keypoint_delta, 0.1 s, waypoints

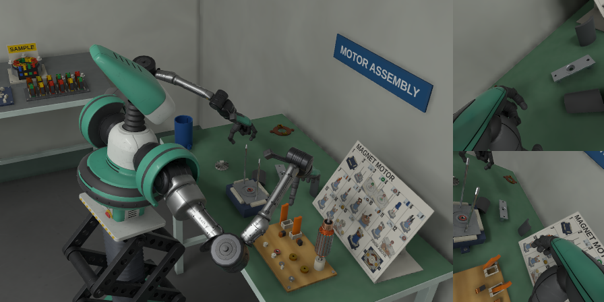R 267 952 1250, 0 100 1, 43 -1 90, 96, tips 16 -23 118, 21 116 118, 4 117 119, -12 117 116, -28 113 96. L 100 1031 1680, -1 100 0, -93 -1 -38, 42, tips 15 -8 118, 15 -85 119, 7 -44 74, -10 -40 66, -22 -39 59. Base. Camera 1161, 2 54 84, 100 -3 0

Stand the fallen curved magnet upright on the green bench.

R499500500503500499501499500t500500500i500500500m500500500r500500500l500501499 L540540440491500516509500484t500500499i500499500m500500500r500500500l500500500 B500500500
